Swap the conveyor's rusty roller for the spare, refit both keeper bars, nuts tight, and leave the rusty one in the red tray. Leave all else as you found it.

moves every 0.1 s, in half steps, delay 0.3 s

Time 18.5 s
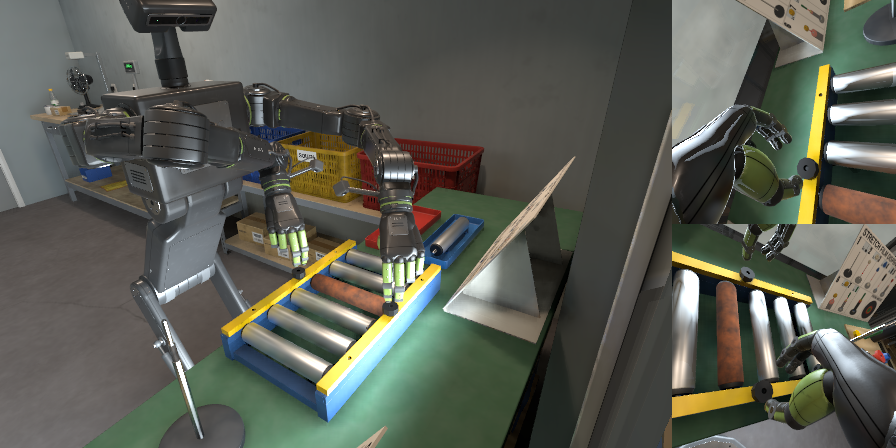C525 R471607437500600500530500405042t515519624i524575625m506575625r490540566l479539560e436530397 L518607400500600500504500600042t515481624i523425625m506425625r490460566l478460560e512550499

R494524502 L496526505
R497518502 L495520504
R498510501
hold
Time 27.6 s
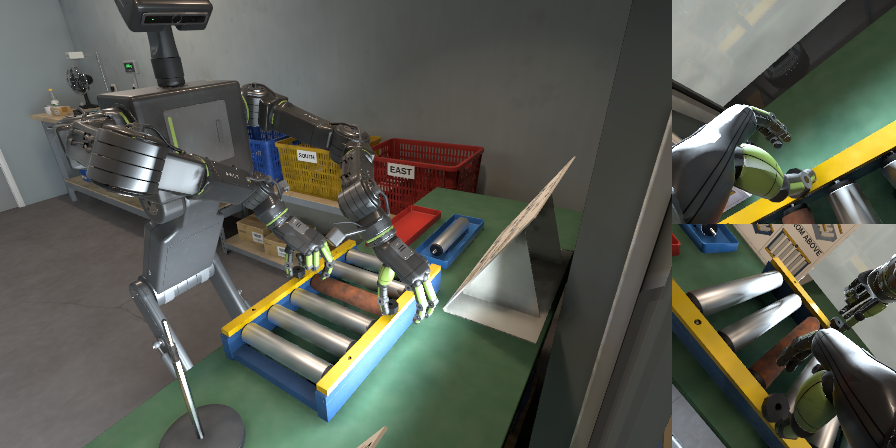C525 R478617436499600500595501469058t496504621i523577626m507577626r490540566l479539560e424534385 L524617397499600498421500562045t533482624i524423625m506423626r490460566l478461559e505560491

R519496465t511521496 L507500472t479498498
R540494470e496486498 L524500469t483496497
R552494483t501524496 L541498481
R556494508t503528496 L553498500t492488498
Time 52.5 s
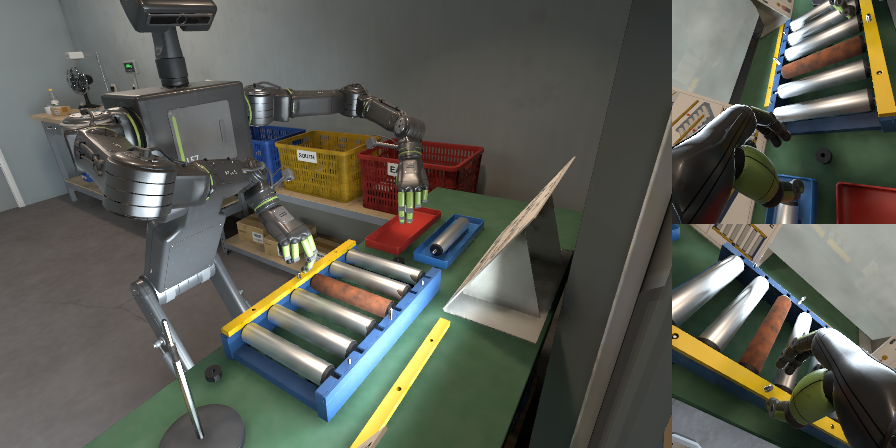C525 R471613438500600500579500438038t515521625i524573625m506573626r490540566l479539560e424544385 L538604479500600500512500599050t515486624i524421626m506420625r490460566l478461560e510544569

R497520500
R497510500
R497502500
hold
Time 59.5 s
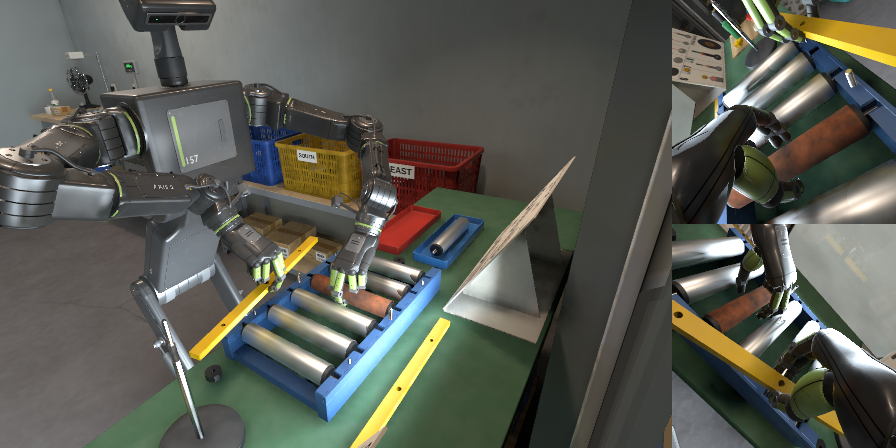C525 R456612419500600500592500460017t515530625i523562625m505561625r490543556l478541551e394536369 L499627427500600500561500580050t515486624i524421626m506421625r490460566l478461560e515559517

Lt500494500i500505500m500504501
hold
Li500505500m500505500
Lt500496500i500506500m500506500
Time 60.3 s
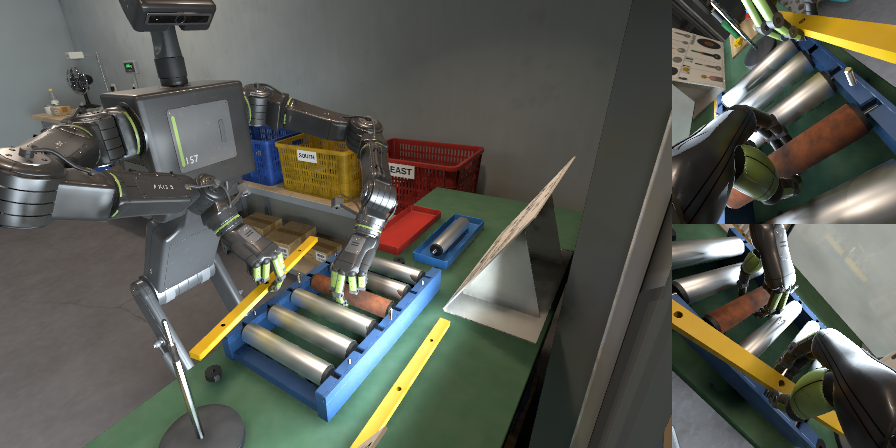C525 R456612419500600500592500460017t515530625i523562625m505561625r490543556l478541551e394536369 L499627427500600500561500580039t515481625i524427626m506428626r490460566l478461560e515560517

Lt503470492i499510497m500510495r500500497
Lt503470491i498513497m500513495r500500497l501500497
Lt503471491i498515496m499514495r500500497
Lr500500497l501500497
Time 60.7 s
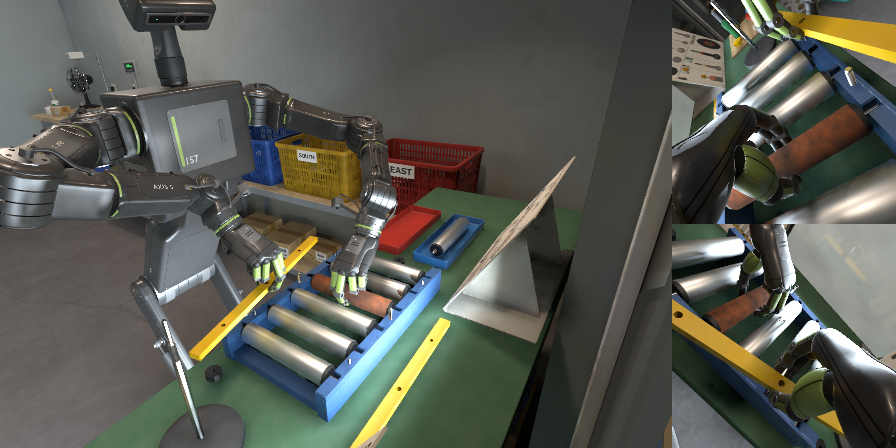C525 R456612419500600500592500460017t515530625i523562625m505562625r490543556l478541551e394536369 L499627427500600500561500579035t515480624i524430625m506430625r490460565l479461559e515560517

Lr500500497
Lr500500497l500500498
Lr500499497l500500498
L498492501
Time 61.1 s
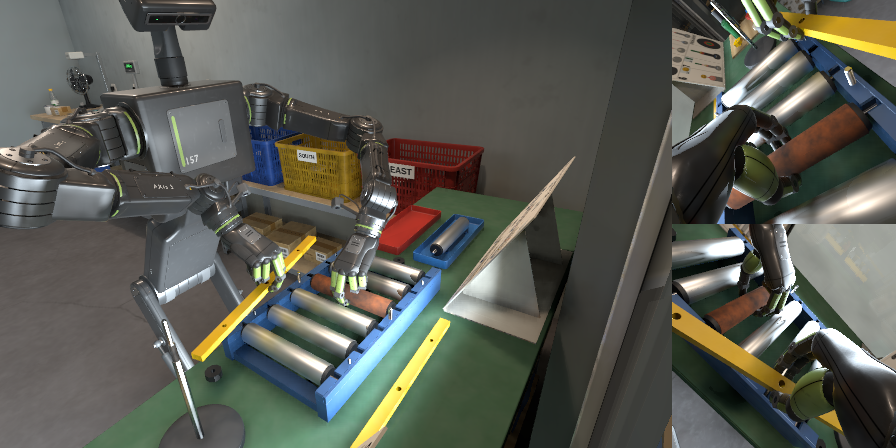C525 R456612419500600500592500460017t514530624i523562625m505562625r490543556l478541551e394536369 L499627427500600500561500580034t515478624i523430625m506430625r490460562l479461556e515560517

L498482501t502472491r500499498l500499498
L498472501
L498468501
L498462501r499499499l500499499
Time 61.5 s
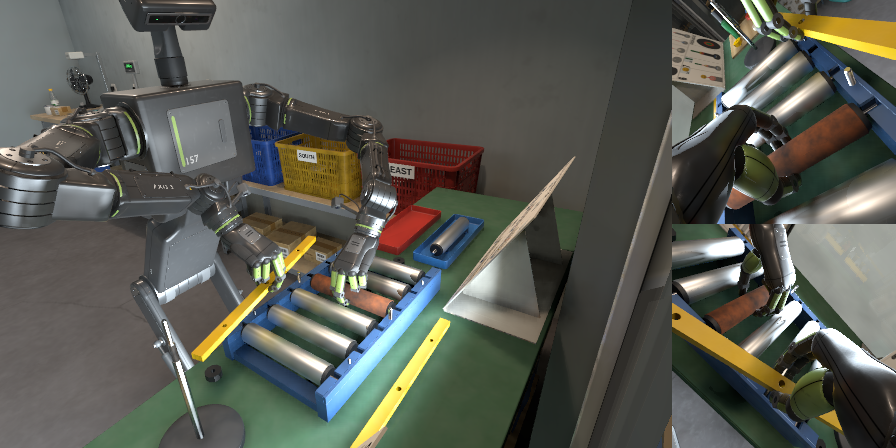C525 R456612419500600500592500460017t514530624i523562625m505562625r490543556l478541551e394536369 L499627427500600500561500579034t515478624i523430625m506430625r490459558l479461553e515560517

L498452504
L505448516500494500500
L515446536500484500500i499515496r500498499l500499499
L525456559500474500500e513462570
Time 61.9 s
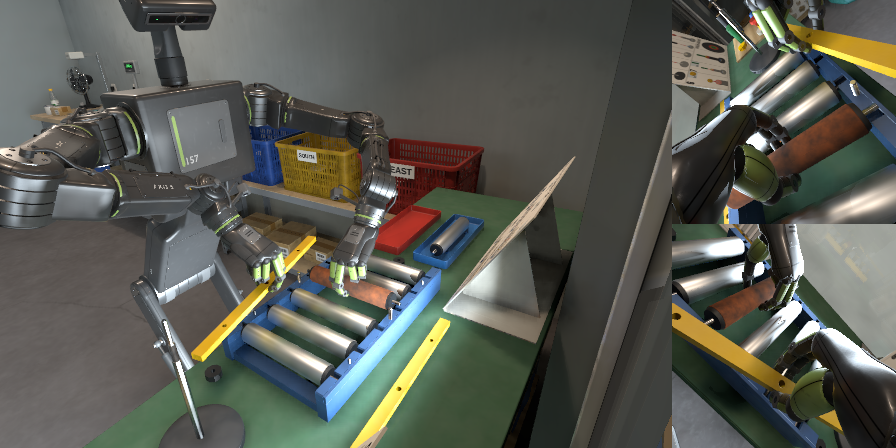C525 R456612419500600500592500460017t514530624i523562625m505562625r490543556l478541551e394536369 L499620427500600500561500579034t514478624i523430625m506430625r490459557l478459551e516557518

L532474578500466500500
L535490589500462500500
L536496590500462500500
L538498589500464500500
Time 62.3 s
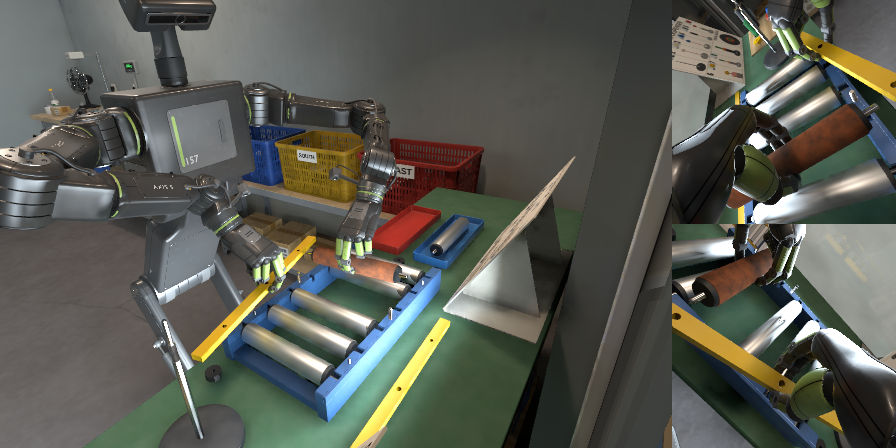C525 R456612418500600500592500460017t514530624i523562625m505562625r490543556l478541551e394536369 L502611433500600500552500586034t514478624i524430625m506430625r490457556l478458551e519550527

L537498588500464500500
L537496588500462500500
L537496588500462500500e469484582
L537496588500462500500e464484581
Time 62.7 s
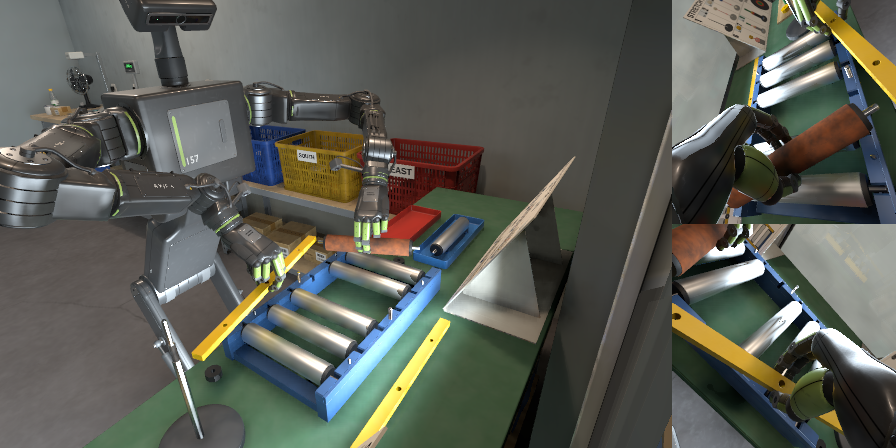C525 R456612419500600500592500460017t514530624i523562625m505562625r490543556l478541551e394536369 L512611455500600500523500597034t514478624i524430625m506430625r490457556l478458550e517547550

L537496585500462500500e462482575
L536496586502464499500
L537494588502464499500
L537496588500462500500
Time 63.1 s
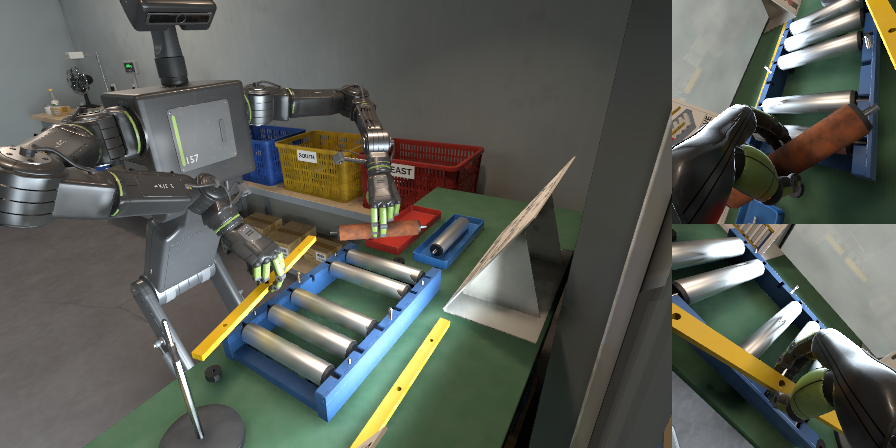C525 R456612419500600500592500460017t514530624i523562625m505562625r490543556l478541551e394536369 L520611474500600499494501600034t514478624i524430625m506430625r490457556l478458550e510544569

L537496588500462500500
L537496588500462500500
L537496588500462500500
L536496586502462499500
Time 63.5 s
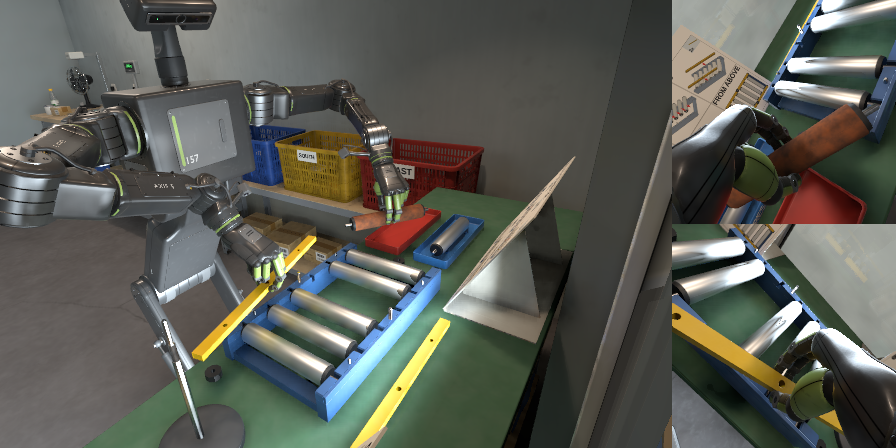C525 R456612419500600500592500460017t514530624i523562625m505562625r490543556l478541551e394536369 L529610492500600499466501594034t514478624i524430625m506430625r490457556l478458550e500541584

Rt501521493m500486493 L537496585502462499500
L534506577500466500500
L528522567500468500500
L518538547502472499500
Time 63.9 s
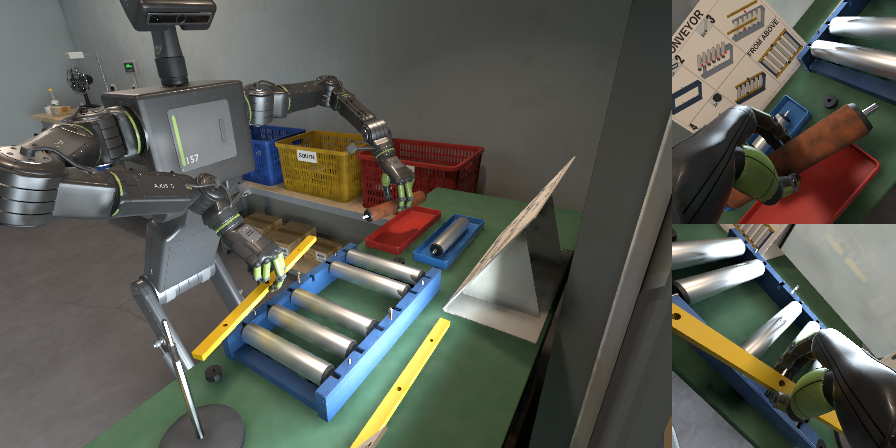C525 R457612419500600500592500460017t514530624i523562625m505562625r490543556l478541551e394536369 L538611511501600500441501581034t514478624i524430625m506430625r490457556l478458550e490538594

L508544524502476499500
L502544509500482500500
L498536501
L497522500
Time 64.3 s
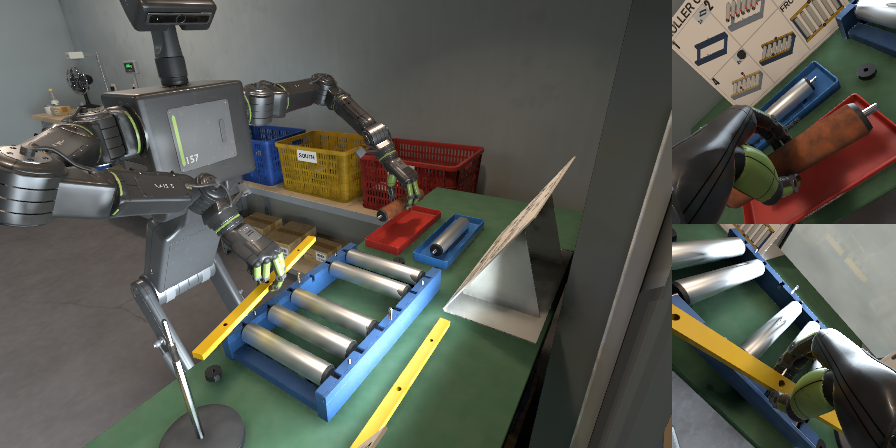C525 R457612419500600500592500460017t514530625i524562625m506561625r490543556l478541551e394536369 L543617524501600500425501566034t514478624i524430625m506430625r490457556l478458550e485537597

L496508501
hold
hold
hold
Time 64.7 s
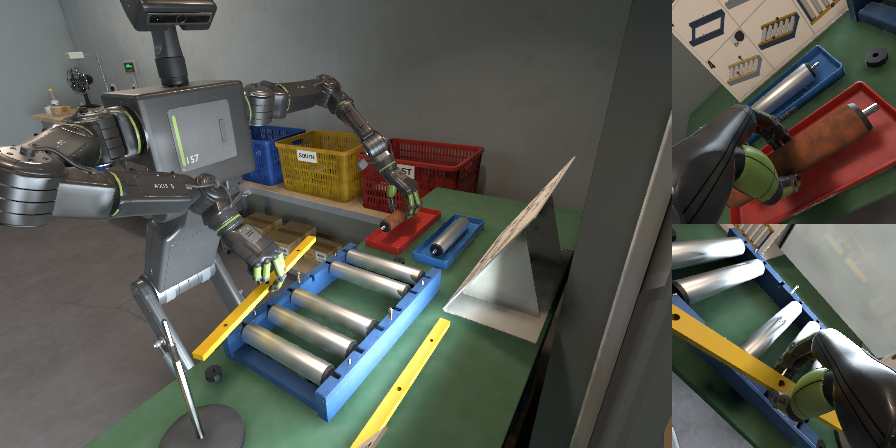C525 R457612419500600500592500460017t514530625i524562625m506561625r490543556l478541551e393536369 L544625524500600500421501561034t514478624i524430625m506430625r490457556l478458550e488538595

hold
hold
L498494497
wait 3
L506508501
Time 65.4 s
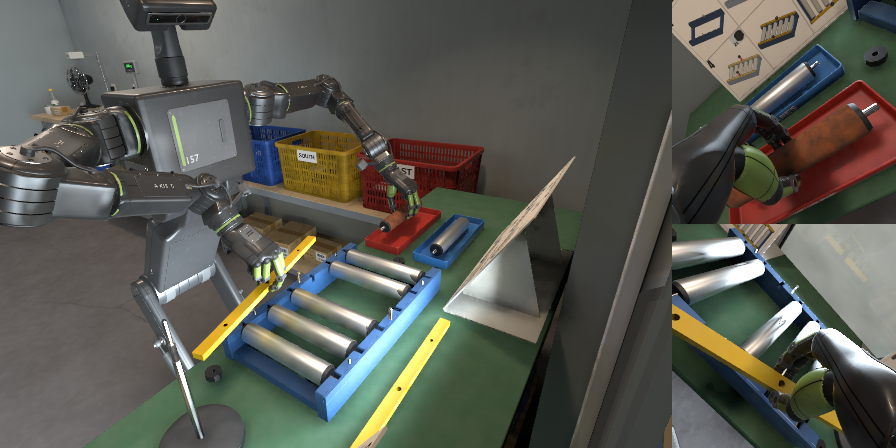C525 R457612419500600500592500460017t514530625i524562625m506561625r490543556l478541551e394536369 L544625524500600500421500561034t514478624i524430625m506430625r490457556l478458550e488538595

L513522500
L510530500
L506528501502498499500
L500522500
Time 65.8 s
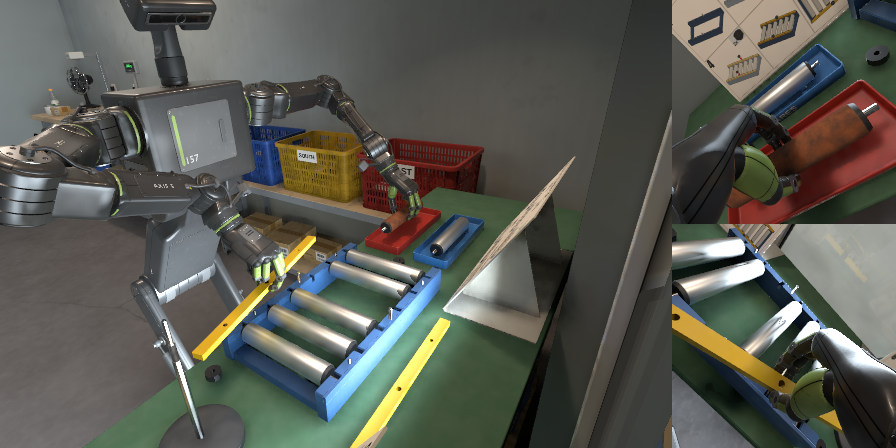C525 R456612419500600500592500460017t514530625i524562625m506561625r490543556l478541551e394536369 L544625524500600500421501561034t514478624i524430625m506430625r490457556l478458550e489538595

L497514500500500500500
L496506501
hold
L497496500
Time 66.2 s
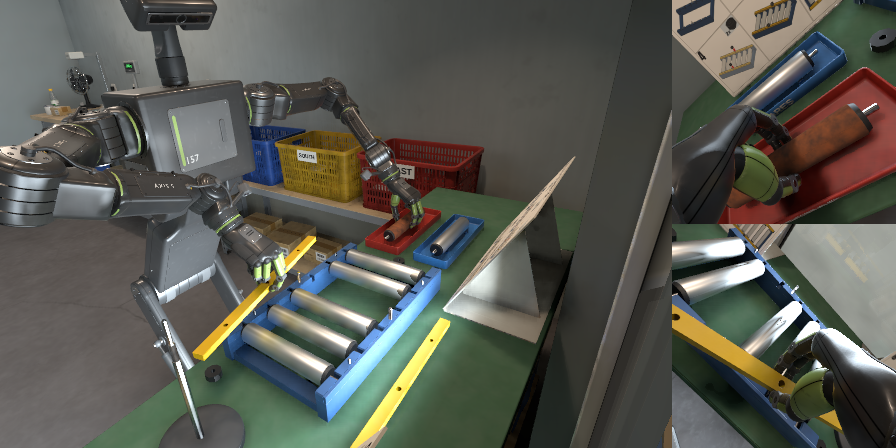C525 R457612419500600500592500460017t514530625i524562625m506561625r490543556l478541551e394536369 L546633524500600500421500561034t514478624i524430625m506430625r490457556l478458550e492540592

hold
L497498500t502478494i499512497m500511496
Lt501493499i499504499m500504499
Lt500501500i500499500m500499500
Rt502521493 Lt500503500i500497500m500497500
Lt500504500i500495500m500495500
Lt500508500i500490500m500490500r500502504l500502504
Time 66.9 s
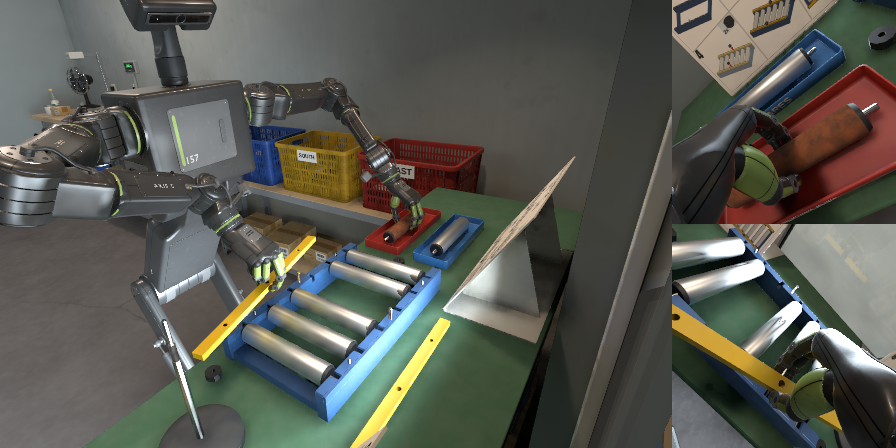C525 R456612419500600500592500460017t514530625i524562625m506561625r490543556l478541551e394536369 L546634524500600500421500561035t514479624i524430625m506429625r490457556l478458550e493541591

Lt501506500i500493500m500493500l500501503
Lt501503500r500502507l501502506
Lr500500504l501501503
Lr500500502
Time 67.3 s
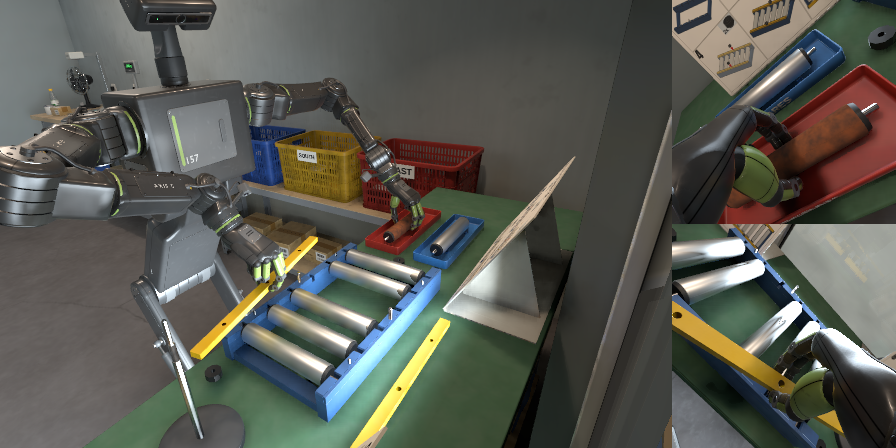C525 R456612419500600500592500460017t515530625i524562625m506561625r490543556l478541551e394536369 L546634524500600500421500561046t514484624i524423625m506423625r490457556l478459551e493541591

L497494500i500499500m500499500r500500502l500500502
L497476500
L499456498r500500502
L502436496r500500502l501500502
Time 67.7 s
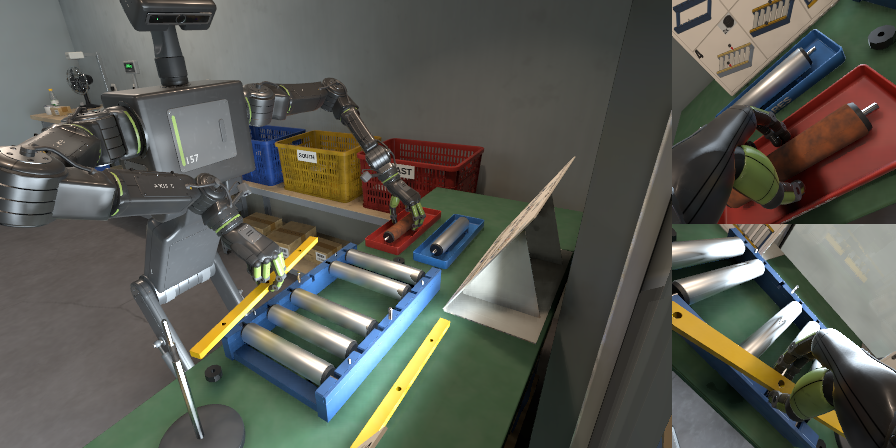C525 R456612419500600500592500460017t515530625i524562625m506561625r490543556l478541551e394536369 L546634524500600500421500561053t515487624i524420625m506419625r490459562l478461556e493541591

L510428490
L537440472500498500500r500501501
L562460453
L575480443
